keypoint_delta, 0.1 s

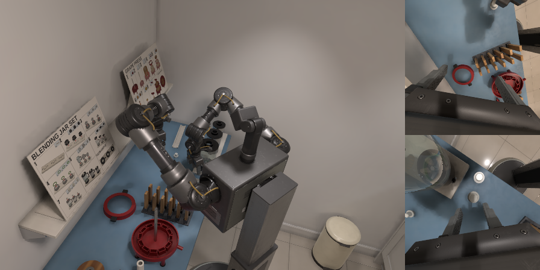R 95 1244 1328, 15 98 9, 49 0 -87, 47. L -127 1023 1222, 0 100 0, 62 -1 -78, 110. Base. Camera 1364, 6 60 80, 99 -10 0

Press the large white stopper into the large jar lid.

R506536501497500499498501499 L500500500 B500500500
